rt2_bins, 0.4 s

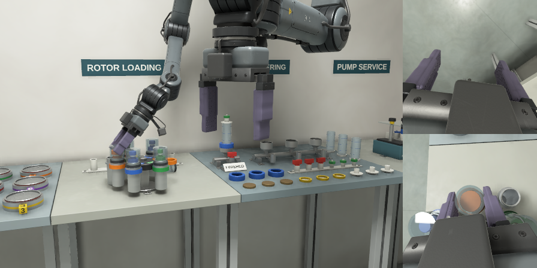R 310 -340 140, 61 -22 -76, -33 -94 0, 44. L 505 293 300, 0 0 -100, 0 -100 0, 94. Base. Camera 957 655 394, -71 -68 -18, -69 72 0

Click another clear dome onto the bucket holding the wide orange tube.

0 128 128 135 128 129 128 97 128 128 128 128 128 128 0 128 128 128
